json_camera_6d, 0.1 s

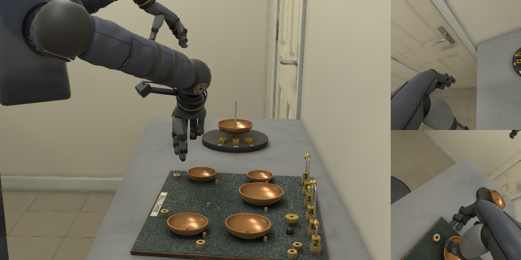R -31 50 1291, 0 96 29, -12 -29 95, 24, tips 15 27 125, 24 66 126, 6 66 125, -10 40 67, -21 39 60. L -86 -260 1723, 0 96 28, -88 13 -45, 96, tips 15 12 123, 21 -106 124, 4 -106 125, -13 -107 122, -28 -104 102. Base. Camera 491, 0 -96 -29
{"right": {"position": [-0.031, 0.050, 1.291], "rotation": [-0.993, 0.034, -0.111, -0.116, -0.285, 0.951], "gripper": 0.024, "thumb": [0.015, 0.027, 0.125], "index": [0.024, 0.066, 0.126], "middle": [0.006, 0.066, 0.125], "ring": [-0.010, 0.040, 0.067], "little": [-0.021, 0.039, 0.060]}, "left": {"position": [-0.086, -0.260, 1.723], "rotation": [0.469, 0.253, -0.846, -0.883, 0.131, -0.450], "gripper": 0.096, "thumb": [0.015, 0.012, 0.123], "index": [0.021, -0.106, 0.124], "middle": [0.004, -0.106, 0.125], "ring": [-0.013, -0.107, 0.122], "little": [-0.028, -0.104, 0.102]}, "base": [0.000, 0.000, 0.000]}

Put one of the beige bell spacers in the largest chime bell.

{"right": {"position": [-0.032, 0.053, 1.288], "rotation": [-0.992, 0.036, -0.119, -0.124, -0.281, 0.952], "gripper": 0.024, "thumb": [0.015, 0.027, 0.125], "index": [0.024, 0.066, 0.125], "middle": [0.006, 0.066, 0.125], "ring": [-0.010, 0.040, 0.067], "little": [-0.021, 0.039, 0.060]}, "left": {"position": [-0.086, -0.260, 1.723], "rotation": [0.469, 0.253, -0.847, -0.883, 0.131, -0.450], "gripper": 0.096, "thumb": [0.015, 0.012, 0.123], "index": [0.021, -0.106, 0.124], "middle": [0.004, -0.106, 0.125], "ring": [-0.013, -0.107, 0.122], "little": [-0.028, -0.104, 0.102]}, "base": [0.000, 0.000, 0.000]}
